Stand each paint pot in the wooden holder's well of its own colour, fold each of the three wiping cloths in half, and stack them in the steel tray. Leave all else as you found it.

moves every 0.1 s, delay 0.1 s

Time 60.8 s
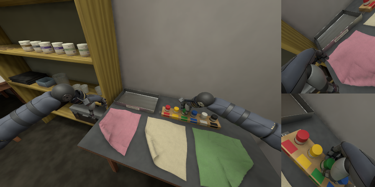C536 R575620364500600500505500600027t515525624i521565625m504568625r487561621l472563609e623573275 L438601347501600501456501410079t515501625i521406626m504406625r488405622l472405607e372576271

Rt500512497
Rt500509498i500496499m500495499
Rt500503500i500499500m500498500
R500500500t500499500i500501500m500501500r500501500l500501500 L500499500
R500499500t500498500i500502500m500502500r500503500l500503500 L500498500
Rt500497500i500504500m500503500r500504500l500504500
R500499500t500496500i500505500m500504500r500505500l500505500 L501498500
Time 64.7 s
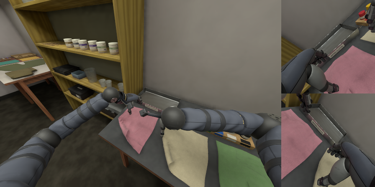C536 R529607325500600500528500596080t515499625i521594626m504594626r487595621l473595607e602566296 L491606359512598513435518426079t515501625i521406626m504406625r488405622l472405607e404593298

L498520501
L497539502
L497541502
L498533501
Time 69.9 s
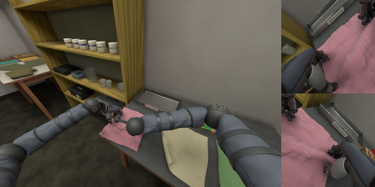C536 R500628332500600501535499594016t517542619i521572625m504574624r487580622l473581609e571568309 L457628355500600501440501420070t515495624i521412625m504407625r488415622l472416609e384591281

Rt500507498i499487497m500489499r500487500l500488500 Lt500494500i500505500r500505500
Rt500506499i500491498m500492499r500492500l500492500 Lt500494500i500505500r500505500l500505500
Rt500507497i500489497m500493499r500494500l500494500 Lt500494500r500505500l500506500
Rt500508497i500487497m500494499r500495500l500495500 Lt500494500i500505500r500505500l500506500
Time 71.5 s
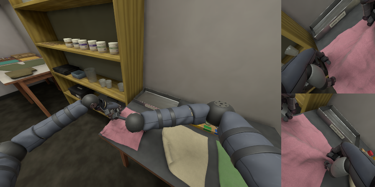C536 R500620331501600501535499594000t517546619i520560626m503557625r487553622l472555609e571563309 L457620355500600501440501420046t515479624i521428626m505408625r488440622l472443609e384588283

R500496500i500481493r500499500l500499500 L500496500t500496500i500506500r500505500l500504500
Rt501518492m501490496l500499500 Lt500496500i500506500r500505500
Rt501518491i499480492r500499500 Lt500496500i500506500r500505500
Rr500499500l501499500 Lt500496500i500506500r500504500
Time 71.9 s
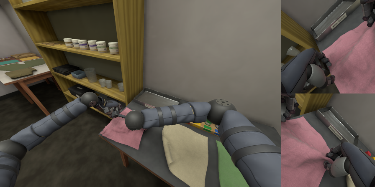C536 R500619331501600500535499594000t519546620i522560626m504558626r487552622l472554609e571562309 L457619355500600501440501420039t515475624i521434626m505408625r488445622l472447609e384588283

Rt500519491m500489495r500498500l501498500 Lt500496500i500506500r500503500
Ri498479492 Lt500496500i500506500
Ri499479492l500499500 Lt500496500i500506500
Rt501519490m501489495 Lt500496500i500506500
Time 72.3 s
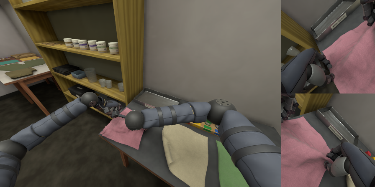C536 R500619331501600501535499594000t517547621i519561626m504557626r487550622l473552609e571562309 L457619355500600501440501420030t515470624i521443626m505408625r488449622l472447609e384588283

Rt502520490r500499500l500499500 Lt500496500i500506500
Ri498478491 Lt500496500i500505499
Rm500488494 Lt500496500i500504499
Lt500496500
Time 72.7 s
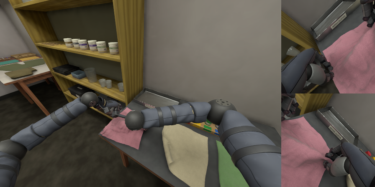C536 R500619331501600501535499594000t520546621i524560626m505556626r487550622l473552609e571562309 L457619355500600501440501420022t516466624i521449625m505408625r488449622l472447609e384588283

Rt499521489 Lt499496500
Rm501493497 Lt499496500
Rr500499500l500499500 Lt500496500
Ri494480492 Lt500496500
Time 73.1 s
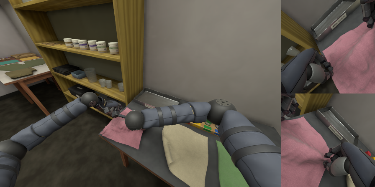C536 R500619331501600501535499594000t520547621i526558626m505550624r487549622l473551609e571562309 L457619355500600501440501420018t515461625i521449625m505408625r488449622l472447609e384588283

Lt500497499i500502500m500501500r499490500l499493500
Rt500521489 Lt502485494i499509497m500506500r500486500l500486500
Ri499478491 Lt500497500i500501500m499505500r500502500l500499500
Lm499505500r500505500l501506500
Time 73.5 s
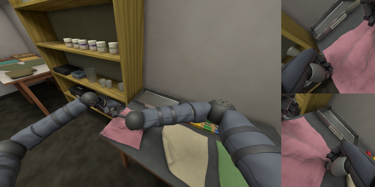C536 R500619331501600501535499594000t518547621i520559627m505550624r487549622l473551609e571562309 L457619355500600501440501420013t514458624i521449626m505411625r487439622l472438609e384588283

Lm500505500r500506500l501506500
Li500502499m500505500r500504499l501504500
Lm500505500l500502500
Rt499521489 Lm500505500
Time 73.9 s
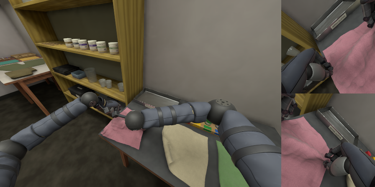C536 R500619331501600501535499594000t520547621i525558626m505550624r487549622l473551609e571562309 L457619355500600501440501420011t514459625i521448626m504417625r487448621l472446610e384588283

Rm500495497 Lm500505500
Lm500505500
Lm500505500
Lm500505500
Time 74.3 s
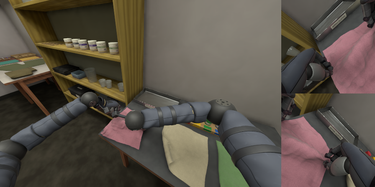C536 R500619331501600501535499594000t520547621i525558626m505549623r487549622l473551609e571562309 L457619355500600501440501420008t514458625i521448626m504424625r487449621l472447609e384588283

Lm500505500
Lm500505500
Lt501512499i500489500m500509500r500486501l500487500
Lt501517500i501484500m500499500r500481500l501483500
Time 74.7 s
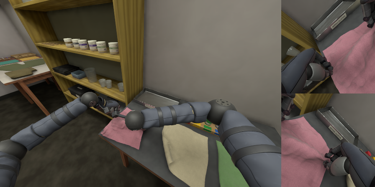C536 R500619331501600501535499594000t520547621i525558626m505549623r487549622l473551609e571562309 L457619355500600501440501420006t514460625i521447626m504430625r487447621l472445610e384588283

Lt501524500i500470500m500488500r500472500l500474500
Lt500529500i500471500m500478500r500472500l498474500
Li499479499m500484500l500481499
Lm500491500
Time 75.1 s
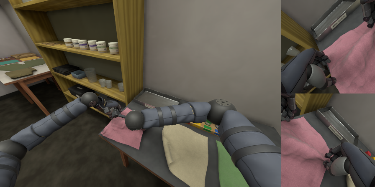C536 R500619331501600501535499594000t520547621i525558626m505549623r487549622l473551609e571562309 L457619355500600501440501420056t515487625i521416626m504416626r487416622l471415610e384588283

Ll502496499
hold
hold
hold
L505509498
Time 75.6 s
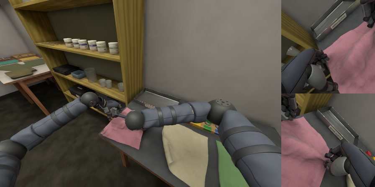C536 R500619331501600501535499594000t520547621i525558626m505549623r487549622l473551609e571562309 L457619355500600501440501420070t515496625i521411625m504411626r487410622l473409608e384588283

L510517497
L508519498
L502517500
L500514500
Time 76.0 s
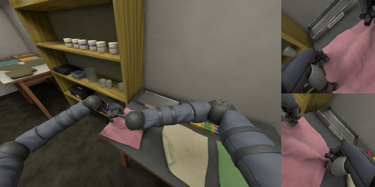C536 R500619331501600501535499594000t520547621i525558626m505549623r487549622l473551609e571562309 L460624354500600501440501420070t515496625i521411625m504411626r487410622l473409608e386591283

L500508499
L500504499
hold
hold
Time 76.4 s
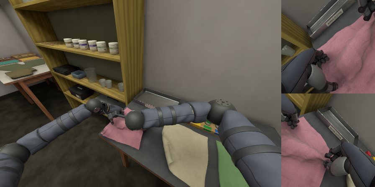C536 R500619332501600501535499594000t520547621i525559626m505549623r487549622l473551609e571562309 L460628354501600501440501420070t515496625i521411625m504411625r487410622l473409609e386592282

Lt500497500i500505500m500504500r500504500l500505501
Lt500496500i500506500m500505500l500506501
Li500506500r500505500l500505500
Li500506500r500505500l500504500
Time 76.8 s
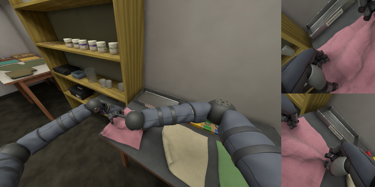C536 R500619332501600501535499594000t520547621i525559626m505549623r487549622l473551609e571563309 L460628354501600501440501420067t515496624i521416625m503412625r487414622l473415609e386592282

Lt500495500i500505500r500505500l500504500
Li500505500m501505500r500505500l500505500
Lt501500500i500505500m501500500r500505500
Li500505500r500505500l500504500
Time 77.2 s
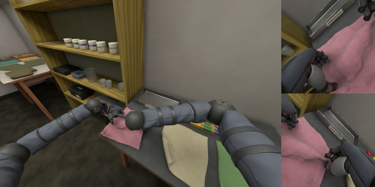C536 R500619332501600501535499594000t520547621i525559626m505549623r487549622l473551609e571562309 L460628354501600501440501420064t515495624i521421625m504412625r487420622l473420609e386592282

Li500505500r500505500l500504500
Li500505500r500505500l500504500
Lr500506500l500504500
Li500505500r500506500l500504500
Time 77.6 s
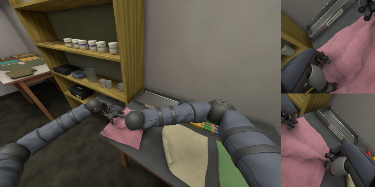C536 R500619332501600501535499594000t520547621i525559626m505549623r487549622l473551609e571562309 L460628354501600501440501420063t515496624i521424626m504412625r487426622l473424609e386592282

Li500506500r500506500l500504500
Lt500499500r500506500l500504500
Lt500492500i500504499m500502500r500493500l500494500
Lt501478499i500511498m500506500l500494500
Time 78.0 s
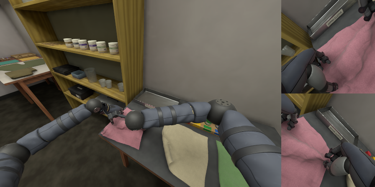C536 R500619332501600501535499594000t520547621i525559626m505549623r487549622l473551609e571562309 L460628354501600502440502420063t515496624i521424626m504412625r487433622l473429609e386592282

Lt502466496i500518496m500510499r500493500
Lt503463494i500518496m500511499r500499500l499500500
Lt503467492i500515496m500513498r500507500l500506500
Lt502480493i500513497m500514498r500511500l500511500
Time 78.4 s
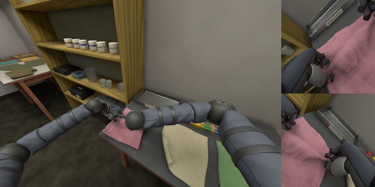C536 R500619332501600501535499594000t520547621i525558626m505549623r487549622l473551609e571562309 L460628354501600501440501420018t517464621i521442622m504420624r487425622l472423609e386592282

Li499511498m500514498r500511500l500511500
Lt501490496i499512497m500511499r500508500l500509500
Lt501487495i499513496m500509499r500507500l500507500
L499501500t502485494i500515495m500507499r500506500l500506500
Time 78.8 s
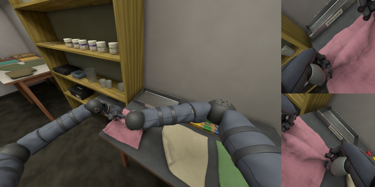C536 R500619332501600501535499594000t520547621i525559626m505549623r487549622l473551609e571562309 L460628354501600501440501420004t516460620i520446623m504435623r487439622l472437609e386592282

Lt502484493i499516494m500507499r500506500l500505500
L499500500t502482492i499517494l500504500
L499497499t502481492i498518494m500505500r500504499l500504500
L499491500t502480491i498519493r500503499l500504500
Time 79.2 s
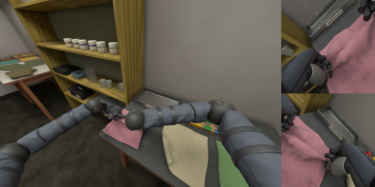C536 R500619332501600501535499594000t520547621i525559626m505549623r487549622l473551609e571562309 L460628354501600501440501420000t517459621i524448625m504441622r487444622l472442610e386592282

L500485500t502481492i493516494m500505500r500504500l500504500
L500481500t503482492i493516494m500506499r500504500l500504500
L500479500t504481491i495518492r500504500
L500486500t506480491i497521490m501509497r501504500l501503500
